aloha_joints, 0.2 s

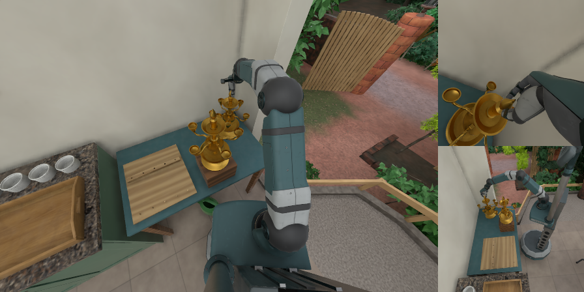R joints -10 42 71 30 1, 754 143 355, 0 1 -100, 99 17 0, 11, tips 11 29 124, 18 64 125, 7 45 70. Torso joints 715. Base. Head 3 56. Camera 11 176 895, 56 3 -83, 5 -100 0
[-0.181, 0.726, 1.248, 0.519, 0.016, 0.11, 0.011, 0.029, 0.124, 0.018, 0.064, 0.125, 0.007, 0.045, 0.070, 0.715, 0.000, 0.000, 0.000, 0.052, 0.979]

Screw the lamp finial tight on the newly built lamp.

[-0.180, 0.726, 1.248, 0.519, 0.016, 0.00, 0.015, 0.028, 0.124, 0.015, 0.064, 0.125, 0.007, 0.044, 0.069, 0.715, 0.000, 0.000, 0.000, 0.052, 0.979]
